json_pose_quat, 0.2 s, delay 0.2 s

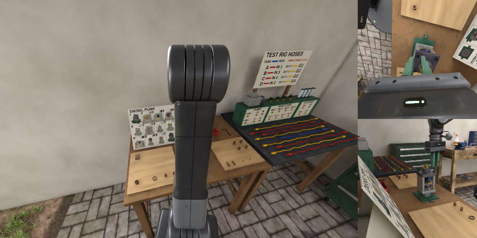R 448 -20 193, 0 0 -100, 78 63 0, 19. Base. Camera -81 11 700, 83 11 -55, 13 -99 0
{"arm": {"position": [0.448, -0.020, 0.193], "rotation": [0.001, 0.432, 0.902, 0.000], "gripper": 0.019}, "base": [0.000, 0.000, 0.000]}

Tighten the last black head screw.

{"arm": {"position": [0.448, -0.021, 0.174], "rotation": [0.000, 0.182, 0.983, 0.000]}}
